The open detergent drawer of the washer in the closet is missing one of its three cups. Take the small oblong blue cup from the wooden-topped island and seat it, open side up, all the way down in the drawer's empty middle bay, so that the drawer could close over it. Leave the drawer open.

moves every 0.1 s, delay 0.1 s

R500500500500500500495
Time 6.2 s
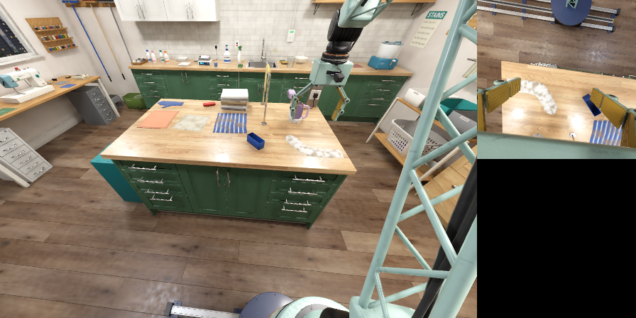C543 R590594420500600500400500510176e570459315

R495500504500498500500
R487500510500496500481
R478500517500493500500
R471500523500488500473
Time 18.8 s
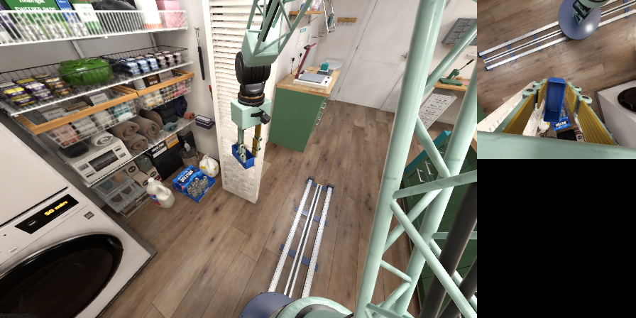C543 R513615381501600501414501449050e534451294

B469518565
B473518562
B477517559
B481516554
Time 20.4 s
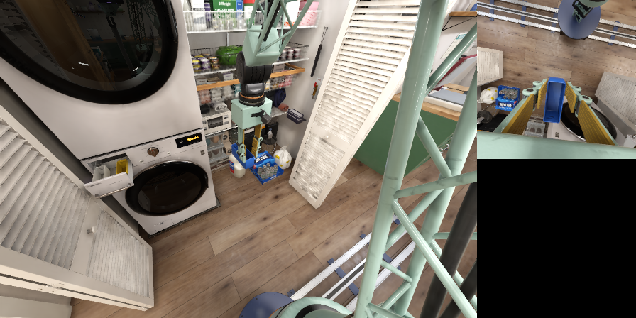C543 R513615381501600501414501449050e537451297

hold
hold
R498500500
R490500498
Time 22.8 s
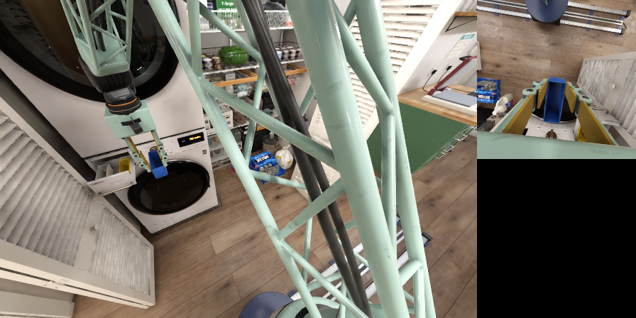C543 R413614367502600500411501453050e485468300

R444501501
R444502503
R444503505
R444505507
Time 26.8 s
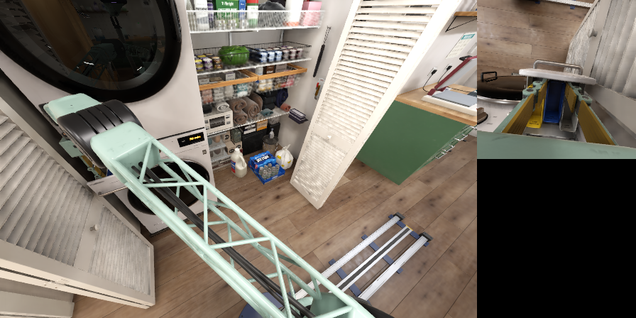C543 R335655388503600494411500455050e427551326

R499501500500500500500
hold
R500499500
R500494500
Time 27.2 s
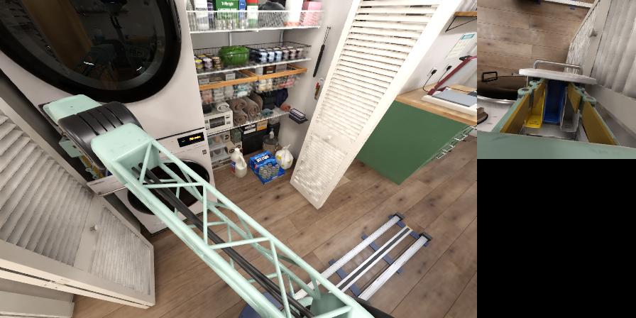C543 R335655388503600494411500455064e427551326

R500486500
R500475500
R501468500
R503460497
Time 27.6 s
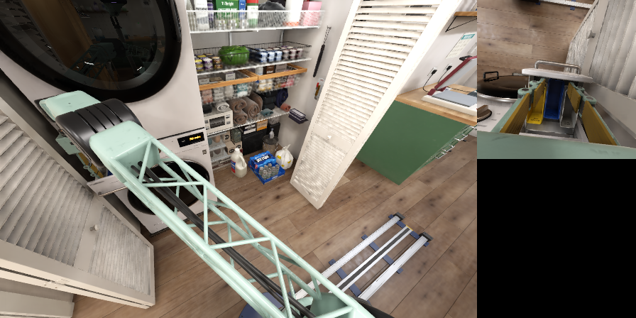C543 R335648388503600494411500455064e428548325

R506456493
R512463486500500500500
R517476479501500500500
R521484475
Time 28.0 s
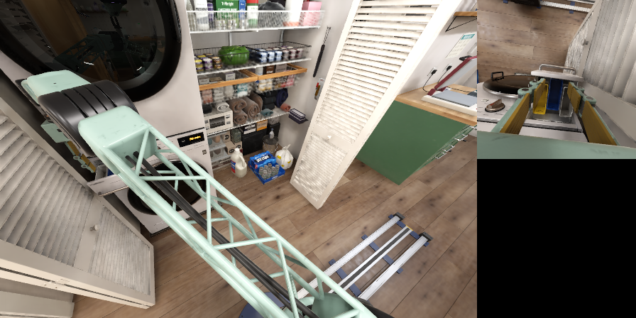C543 R337633385502600495411500455064e432536322

R525485471501500500500
R528487468501500500500
R530487465502500500500
R530488465502500500500
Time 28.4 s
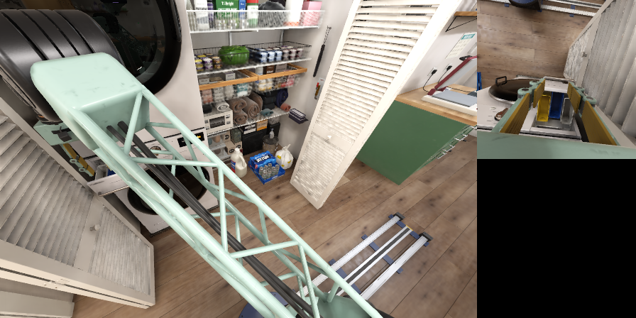C543 R348627373501600497411500455064e441511312

R529489467
R524490472500500499500
R517493479
R512495485
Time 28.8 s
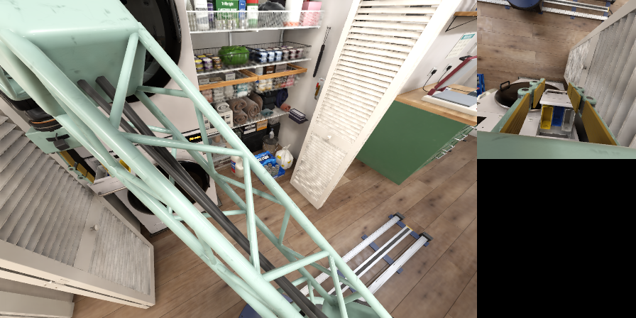C543 R360623358499600501411500455064e453490299

R507497492499500499500
hold
hold
hold
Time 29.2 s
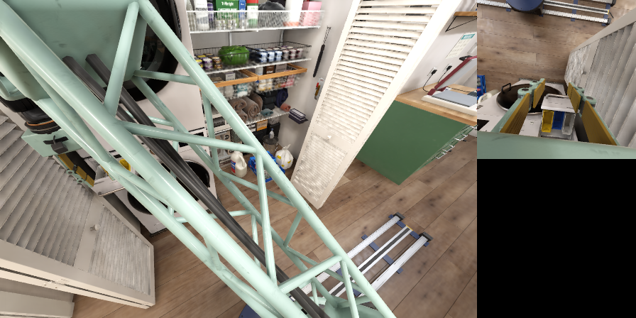C543 R363621354500600501411500455064e455488298

hold
hold
hold
hold
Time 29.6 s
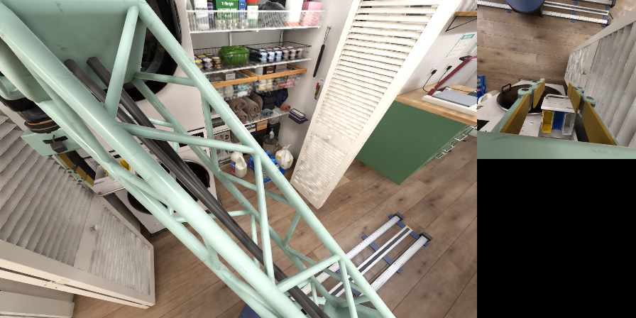C543 R363621355500600500411500455064e455488298

hold
hold
hold
hold
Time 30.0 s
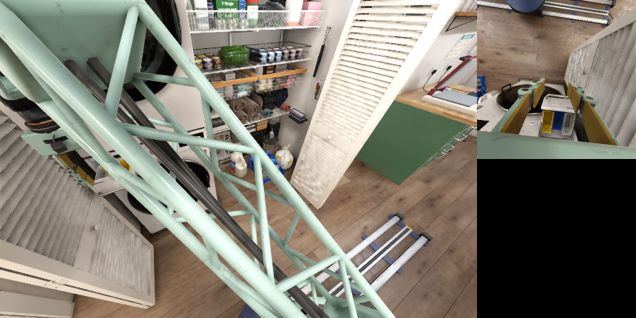C543 R363621355500600500411500455064e454488298

hold
hold
hold
hold
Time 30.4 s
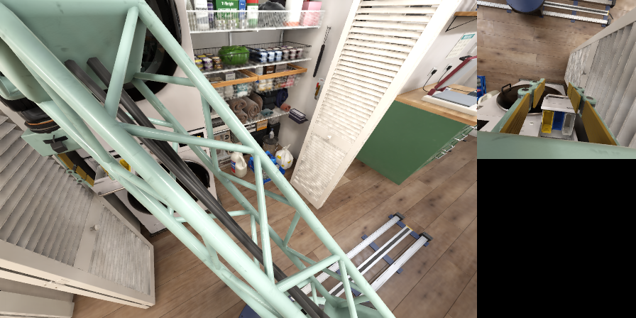C543 R363621355500600500411500455064e454488298

done
